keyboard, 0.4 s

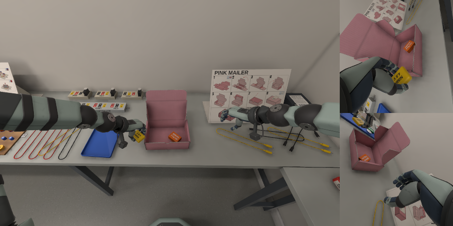R 250 471 373, -10 99 14, -61 -17 78, 40, tips 13 13 105, 17 65 105, 3 66 105, -10 66 102. L -142 536 353, 0 100 0, -69 0 -73, 37, tips 12 -14 104, 18 -63 105, 3 -63 105, -11 -63 102. Base. Head 0 47. Camera 1446, 0 73 68, 100 0 0

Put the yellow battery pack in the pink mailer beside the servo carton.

R> d1 L> d71 f28 w35 e1 x15
